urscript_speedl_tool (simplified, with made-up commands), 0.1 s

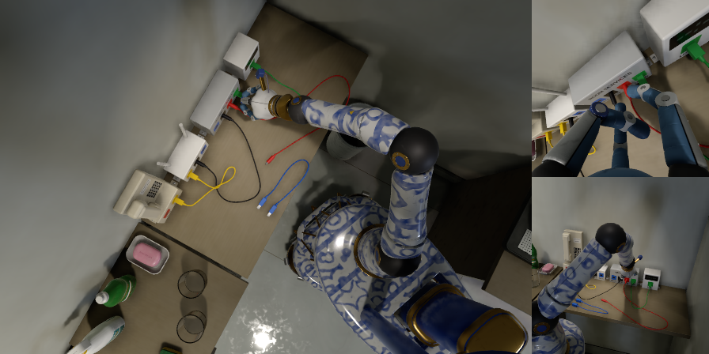R -78 1240 368, -66 69 31, 73 68 5, 29, tips 0 29 102, 17 10 146, -16 10 146. Base. Camera 1360, -1 99 11, 100 1 0

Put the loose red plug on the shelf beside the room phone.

speedl(in_tool([-0.187, 0.013, -0.099, 0.40, -0.97, -0.78]), a=5)
rq_move(203)
set_thumb([0.000, 0.000, 0.000])
set_index([0.000, 0.000, 0.000])
set_middle([0.000, 0.000, 0.000])
set_base([0.000, 0.000, 0.00])
